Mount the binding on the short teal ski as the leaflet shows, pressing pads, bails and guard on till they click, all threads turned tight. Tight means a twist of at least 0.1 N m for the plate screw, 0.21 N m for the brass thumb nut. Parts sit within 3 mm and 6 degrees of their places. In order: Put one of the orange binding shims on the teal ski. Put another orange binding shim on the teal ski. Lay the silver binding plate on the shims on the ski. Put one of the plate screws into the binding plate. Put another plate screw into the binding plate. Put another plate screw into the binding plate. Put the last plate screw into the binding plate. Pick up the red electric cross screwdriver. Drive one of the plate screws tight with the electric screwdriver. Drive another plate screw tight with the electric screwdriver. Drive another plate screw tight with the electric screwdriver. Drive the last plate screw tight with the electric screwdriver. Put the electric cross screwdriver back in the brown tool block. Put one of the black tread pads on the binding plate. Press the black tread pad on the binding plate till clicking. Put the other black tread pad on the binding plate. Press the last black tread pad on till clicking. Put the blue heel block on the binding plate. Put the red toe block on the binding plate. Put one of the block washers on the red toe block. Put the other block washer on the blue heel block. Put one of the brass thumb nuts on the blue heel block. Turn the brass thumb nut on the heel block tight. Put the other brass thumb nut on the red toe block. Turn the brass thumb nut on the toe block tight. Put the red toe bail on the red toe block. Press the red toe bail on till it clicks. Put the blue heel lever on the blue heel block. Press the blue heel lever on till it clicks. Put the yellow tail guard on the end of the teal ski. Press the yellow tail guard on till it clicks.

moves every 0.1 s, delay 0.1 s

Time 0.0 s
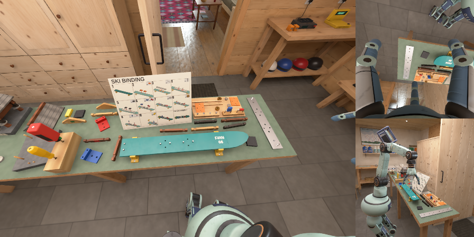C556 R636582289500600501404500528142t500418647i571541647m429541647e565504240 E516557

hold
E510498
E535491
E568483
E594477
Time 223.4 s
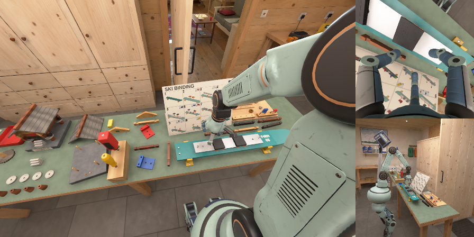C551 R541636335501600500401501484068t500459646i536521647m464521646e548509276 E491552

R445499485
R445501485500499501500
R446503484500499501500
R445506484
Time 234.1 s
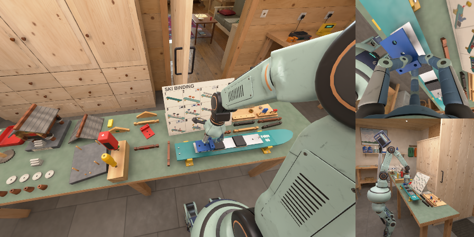C551 R540635329499600497577503563018t500485645i513508645m483510645e548508272 E491552

hold
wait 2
R500500500500500501500t499521488i483490490
hold
hold
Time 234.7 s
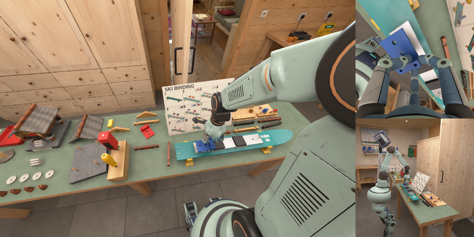C551 R541635329499600497578503563018t500485645i514508645m483510645e548508272 E491552

hold
R500500501
R499501502
R499502503499500500500
R498503504
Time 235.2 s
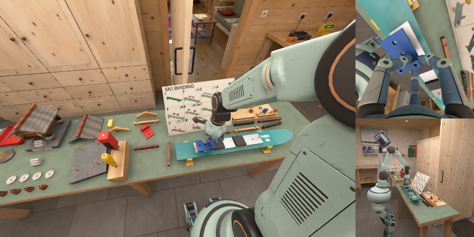C551 R541636329499600497578503563018t500485645i514508645m483510645e548508273 E491552

R498503505499499500500
R498503505
R499503504499499501500
R499503503
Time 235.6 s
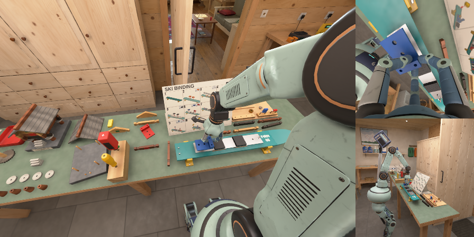C551 R540637331499600496577504563018t500485645i514508645m483510645e548509276 E491552

R500503502
R500503501
R500504500
R500505499t499521487i484490491m524482482
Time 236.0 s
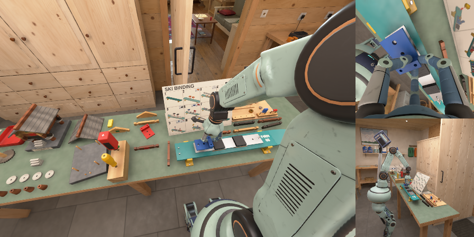C551 R540638332498600495577505564018t500485645i514508645m483510645e548510278 E491552

R500506500
R500506500
R500505500
R500505500
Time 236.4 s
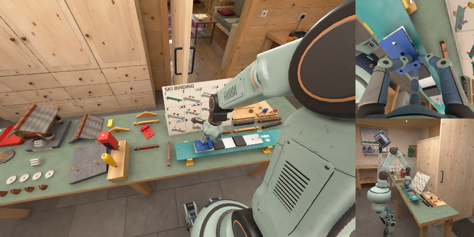C551 R540641332498600495577505564018t500485645i514509645m484510645e548511280 E491552

R500505500
R500505500
R500505499
R500505499
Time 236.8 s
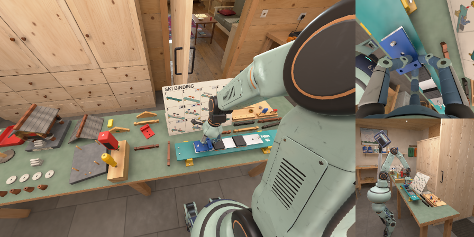C551 R540643332498600495577505564018t500485645i514509645m484510645e547512282 E491552

R500503500
R500499500
hold
hold
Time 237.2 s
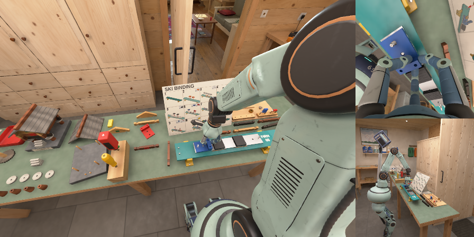C551 R540644332498600495577505564018t500485645i514509645m484510645e547512282 E491552

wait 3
Rt499515492i488493494m517487489
Rt500504498i496498499m505496498
Rt500499500i501501500m499500500
Rt500497500i503502500m497501500
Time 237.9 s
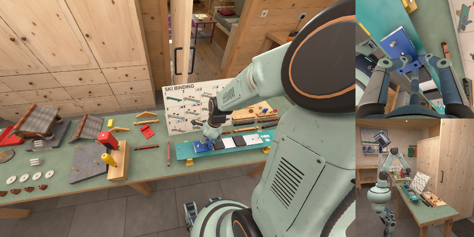C551 R540644332498600495577505564019t500485645i514509645m483510645e547512282 E491552

Rt500497500i504502500m497502500
hold
Ri501501500
Rt500496500i502501500m500499500
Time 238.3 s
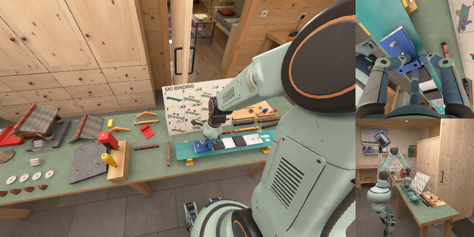C551 R540644332498600495577505564027t500481646i518511645m480512646e547512282 E491552

Ri502501501
R500498501t500496501m500500501
R500495501i502501501
R500488500m499500501
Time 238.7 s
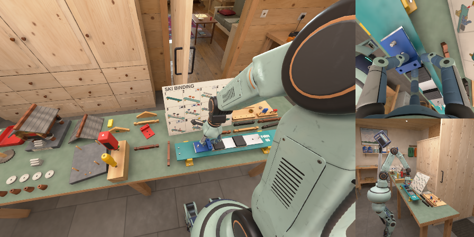C551 R540643332498600495577505564031t500477646i520512646m480512646e547512282 E491552

R498482500t500494500i506503500m495503500
R492482500500498500500t500491500i508504500m493504500
R483487501500495500500
R469493503500490500500t500496500m496502500
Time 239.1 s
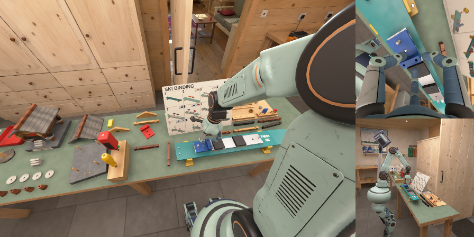C551 R537637332498600495576504565044t500470647i525515646m475515647e547510277 E491552

R457499504501487500500
R450502504501485500500
R446504504501483501500
R444504506501483501500
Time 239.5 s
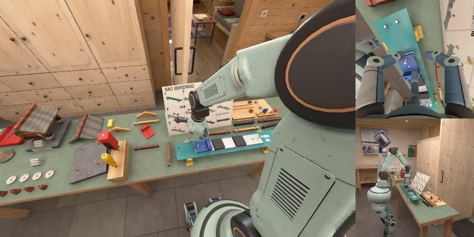C551 R518636334500600496561503579049t500468647i528516646m472516647e542511279 E491552

R445504508501483501500
R447504513501483501500
R449505519501483501500
R450505525501483502500
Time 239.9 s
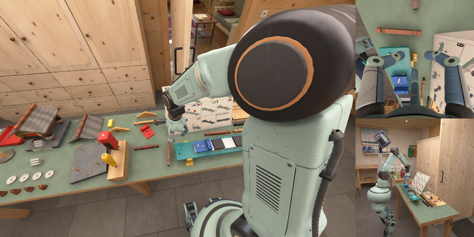C551 R495638338500600497539502592049t500468647i528516646m472516647e532516285 E491552

R452505528500483501500
R453505529501484501500
R453506529501484501500
R453507529501483501500
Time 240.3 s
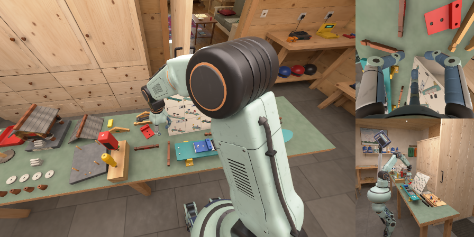C551 R474640350500600498515502599049t500468647i528516646m472516647e520526294 E491552

R454510529501483500500
R459514526501485500500
R465516522502488501500
R476516515502492501500
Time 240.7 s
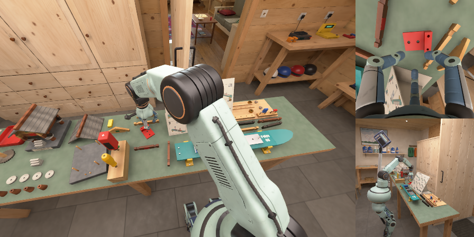C551 R455645361501600499491501600049t500468647i528516646m472516647e508541303 E491552

R488514508501496501500
R495510503500498501500
R499506501
R500503500
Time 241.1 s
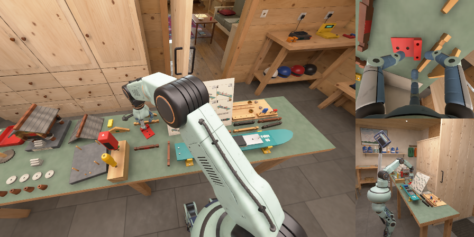C551 R450650364500600499485501599049t500468647i528516646m472516647e503549307 E491552

hold
R500501500
hold
hold
hold
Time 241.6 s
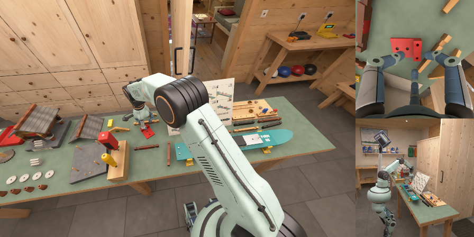C551 R450651364500600500485500599049t500468647i528516646m472516647e503550307 E491552

R501502500
R501505500
R500510501
R500515501501501500500
R500518501
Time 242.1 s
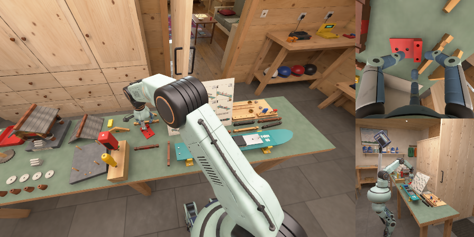C551 R450653364500600499485501599049t500468647i528516646m472516647e502551307 E491552

R500516500
R500511500
R500506500
hold
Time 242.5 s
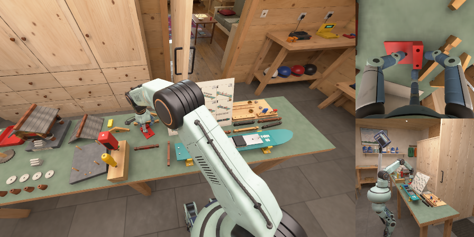C551 R450659365500600500486500599049t500468647i528516646m472516647e501554308 E491552

hold
R500500500t500505500i496498500m505497500
hold
Rt500505500i496498500
